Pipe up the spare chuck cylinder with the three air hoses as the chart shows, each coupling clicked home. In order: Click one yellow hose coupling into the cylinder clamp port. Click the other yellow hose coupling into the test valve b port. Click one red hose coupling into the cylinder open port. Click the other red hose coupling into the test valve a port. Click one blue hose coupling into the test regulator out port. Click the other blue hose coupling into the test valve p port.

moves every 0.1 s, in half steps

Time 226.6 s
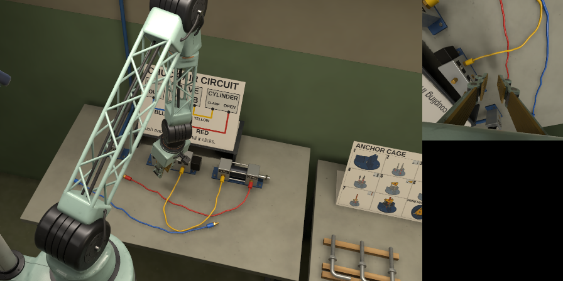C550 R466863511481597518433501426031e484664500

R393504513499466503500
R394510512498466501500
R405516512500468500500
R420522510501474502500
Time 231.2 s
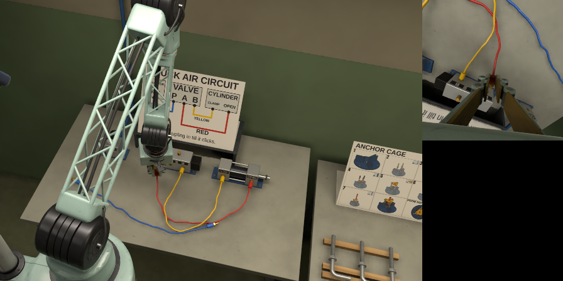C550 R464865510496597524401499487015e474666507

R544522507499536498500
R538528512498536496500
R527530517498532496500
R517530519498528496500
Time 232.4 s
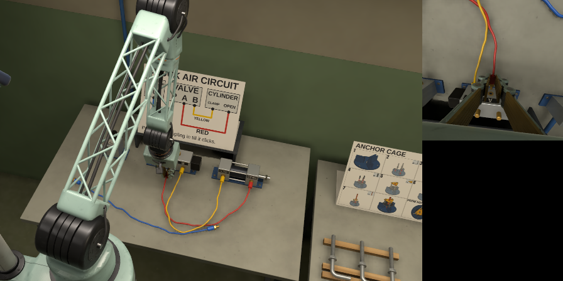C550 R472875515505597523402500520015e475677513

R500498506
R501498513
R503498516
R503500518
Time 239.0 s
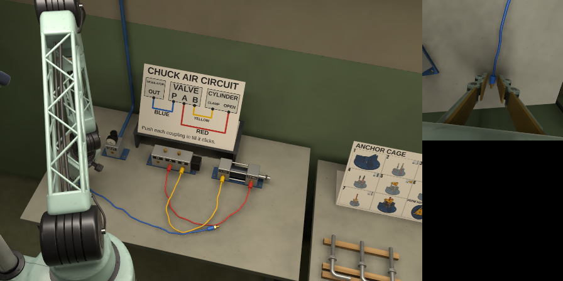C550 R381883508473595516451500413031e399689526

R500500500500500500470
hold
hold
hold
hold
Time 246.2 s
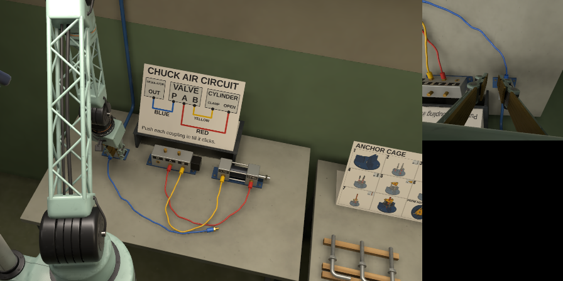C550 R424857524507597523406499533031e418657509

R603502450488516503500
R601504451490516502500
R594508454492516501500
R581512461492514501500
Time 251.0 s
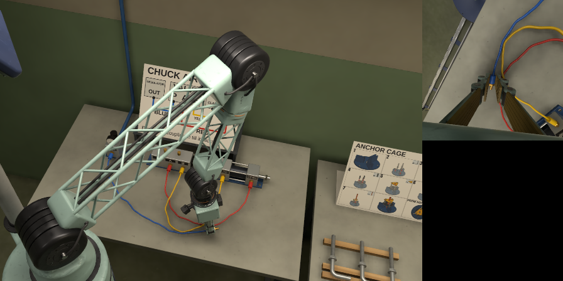C550 R518882458513599504475499597016e527683470

R500502500
hold
hold
hold
R496478503500496500500
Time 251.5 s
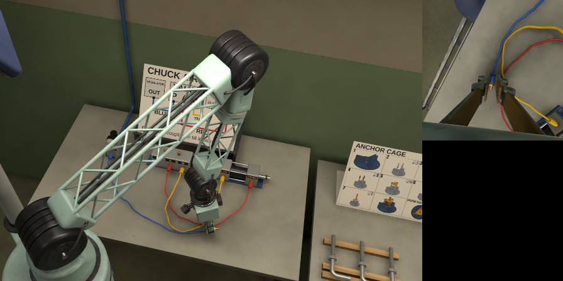C550 R518882458513599504474500597015e526683470

R492452507500490500500
R479424519500480500500
R466416532500470500500
R442434551499464502500
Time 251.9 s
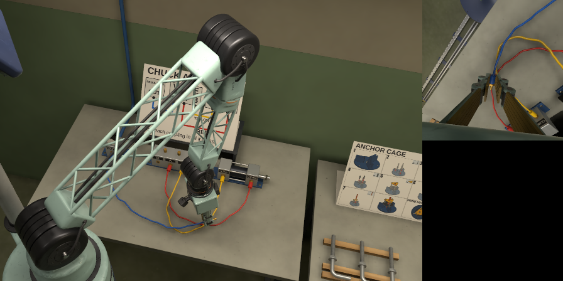C550 R513868462514599506461500592015e516668468

R426460566499464502500
R419484575499464502500
R415494578501462503500
R416500576503462504500
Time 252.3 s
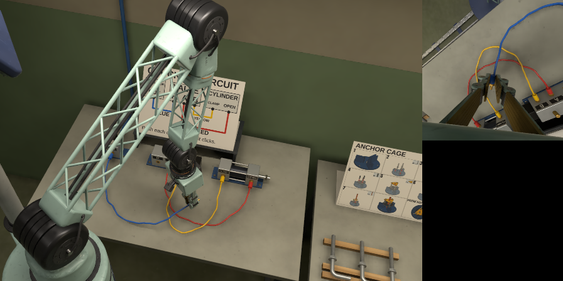C550 R496863477512599507438502578015e497662482

R418502577502462505500
R416500576502462505500
R415500578503462504500
R415500578503464504500
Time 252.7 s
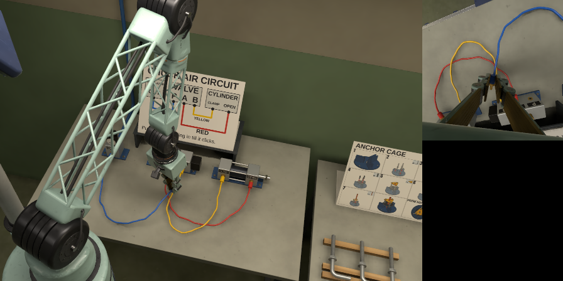C550 R478863493509599510418502558015e477662496

R418502577503464504500
R423512580503464504500
R432524580503464504500
R456540569501468503500
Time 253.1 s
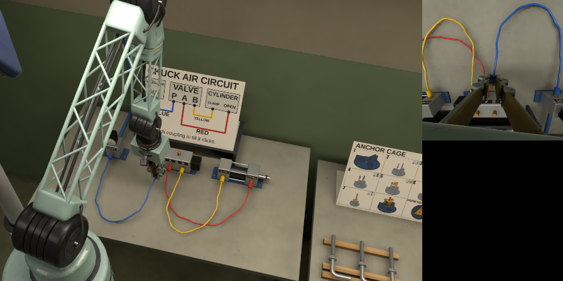C550 R462865510506599511406502534015e459664506

R479548554503474504500
R497542537503482504500
R502530523503490504500
R502516510
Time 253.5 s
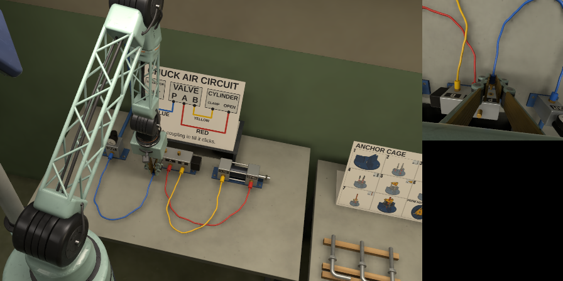C550 R459874518503599511402500521015e458672512

hold
hold
hold
hold
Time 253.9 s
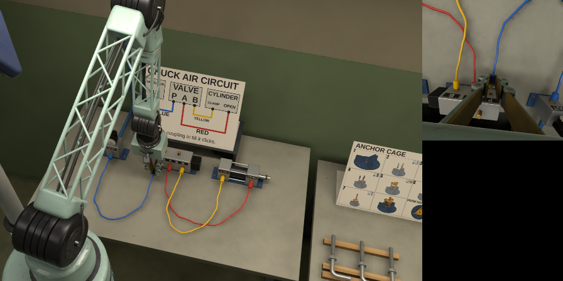C550 R459875519502599512402500521015e459673513

R501500507
R501498512
R501500516
R503500517
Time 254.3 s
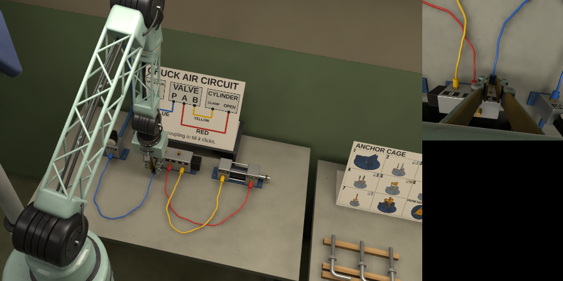C550 R459875521502599512402500521015e458673513

R503500520
R503500520
R504500518
R505500521503500499500
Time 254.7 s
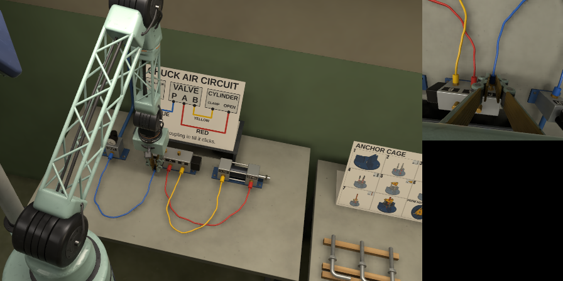C550 R460874524502599510402500521015e457672513

R505502525
R506500523
R506500523
R506500523
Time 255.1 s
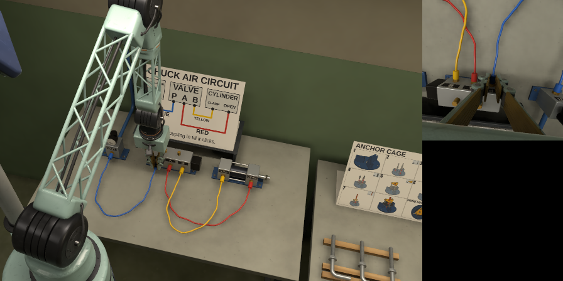C550 R460874527502599511402500521015e457672513

hold
hold
R503500508
R501500503504500500509
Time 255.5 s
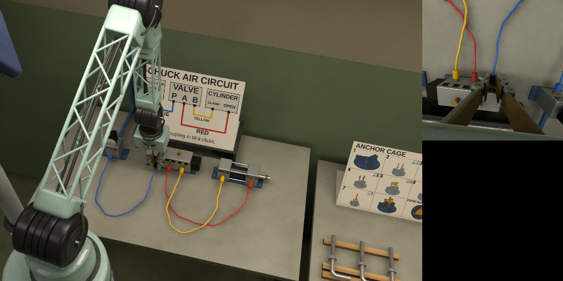C550 R460874527502599511402500520015e457673513

R501500498
R499500497
R499500497
R499500497498500499500
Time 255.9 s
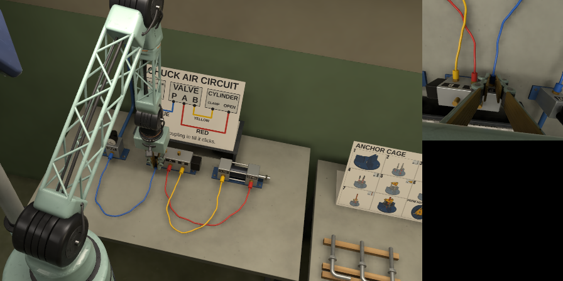C550 R460874527502599513402500520016e458673513

hold
hold
hold
hold
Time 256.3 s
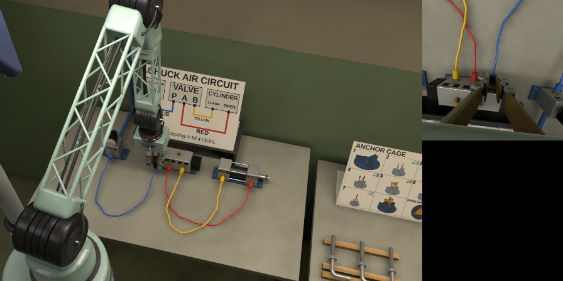C550 R460874527503599513402500520016e457673513

R500500500
R501500503500500500514
hold
hold
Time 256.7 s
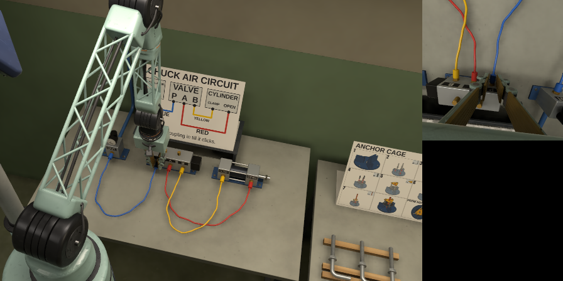C550 R461874527502599513402500520029e457673513

hold
R500496500
R500482496
R498464490500500500540
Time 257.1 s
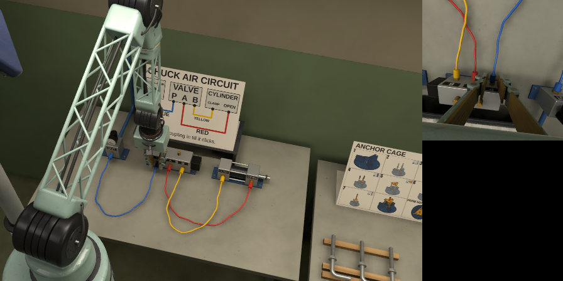C550 R461873527503599513402500520030e457671512

R495446479
R493432474
R491420460
R490414450
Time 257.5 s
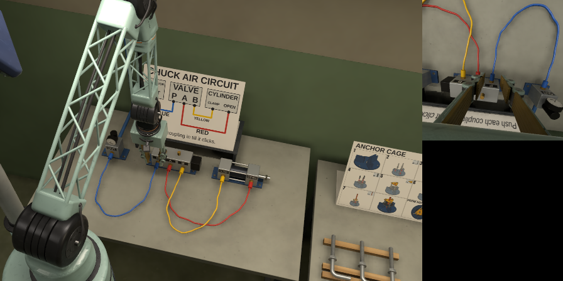C550 R459859521503599513402500520055e454657502

R488422449
R490436454
R493456465
R495470475
